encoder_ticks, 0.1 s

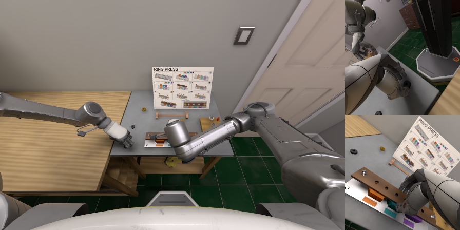R joints 61 30 -91 135 23 -105 114, 449 3 60, -1 1 -100, 100 -2 -1, 34, tips 14 25 134, 25 75 136, 8 76 135, -11 46 60. L joints 81 76 -126 111 -35 34 68, 410 259 29, 0 -1 -100, 34 94 -1, 29, tips 15 -28 134, 26 -73 136, 7 -74 135, -11 -43 71. Torso joints 713. Base. Head 0 50. Camera 132 2 607, 64 0 -77, 0 -100 0
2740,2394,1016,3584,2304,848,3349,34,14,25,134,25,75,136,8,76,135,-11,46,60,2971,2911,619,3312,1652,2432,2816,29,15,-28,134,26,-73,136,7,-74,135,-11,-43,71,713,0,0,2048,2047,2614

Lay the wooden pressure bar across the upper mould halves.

2740,2394,1016,3583,2307,849,3349,20,15,33,133,25,71,135,8,72,134,-11,45,60,2964,2908,621,3309,1653,2429,2813,29,14,-28,134,26,-73,136,7,-73,135,-11,-43,71,713,0,0,2048,2047,2614
